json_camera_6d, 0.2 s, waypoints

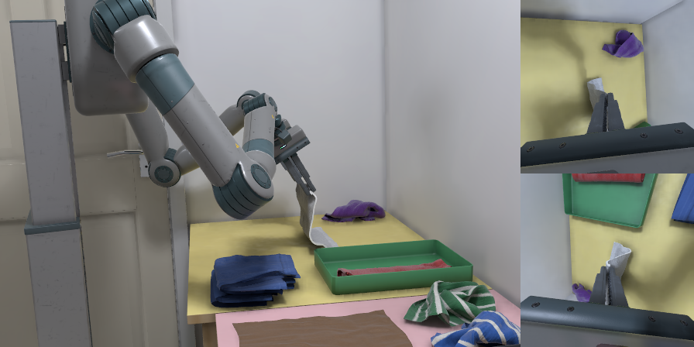R 130 40 1602, 50 77 39, -84 54 1, 6. L 109 6 1813, 54 82 19, 84 -54 -1, 4. Base. Camera 1267, -5 -98 -17
{"right": {"position": [0.130, 0.040, 1.602], "rotation": [0.207, 0.336, -0.919, -0.839, 0.544, 0.009], "gripper": 0.006}, "left": {"position": [0.109, 0.006, 1.813], "rotation": [-0.094, -0.167, 0.981, 0.839, -0.543, -0.012], "gripper": 0.004}, "base": [0.000, 0.000, 0.000]}

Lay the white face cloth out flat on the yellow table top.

{"right": {"position": [0.131, 0.040, 1.602], "rotation": [0.199, 0.335, -0.921, -0.840, 0.542, 0.016], "gripper": 0.007}, "left": {"position": [0.109, 0.006, 1.815], "rotation": [-0.098, -0.155, 0.983, 0.840, -0.543, -0.002], "gripper": 0.007}, "base": [-0.039, -0.015, 0.012]}
